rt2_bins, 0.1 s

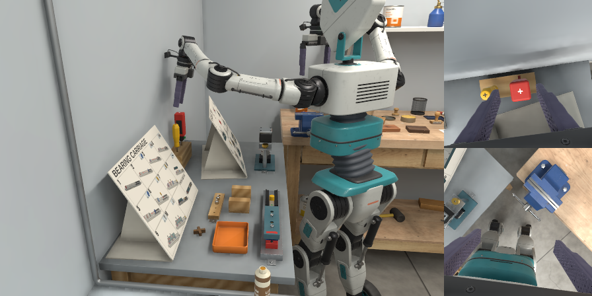R 301 -38 387, 0 0 -100, 0 -100 0, 128. L 502 560 274, 12 17 -98, 82 -58 0, 64. Base. Camera -964 1098 623, 83 -43 -34, -46 -89 -2

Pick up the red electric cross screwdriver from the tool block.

0 128 128 128 128 128 128 0 128 128 126 128 128 128 128 128 128 128
